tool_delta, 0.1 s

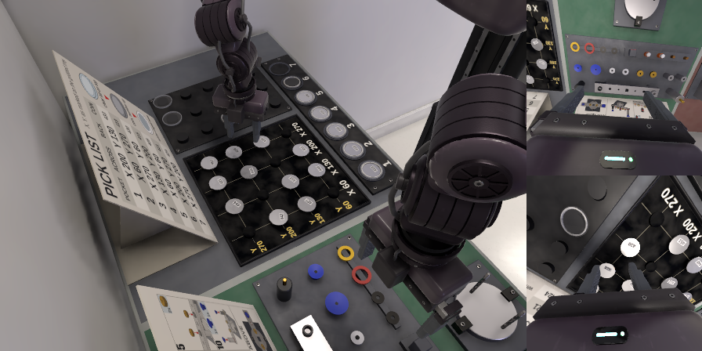R -60 682 662, 0 100 0, 96 0 -27, 52. L 161 506 210, 0 100 0, 47 0 -88, 110. Base. Camera 742, -2 79 62, 100 2 0

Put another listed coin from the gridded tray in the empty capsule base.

R450490500500500500500 L500500500500500500500 B500500500
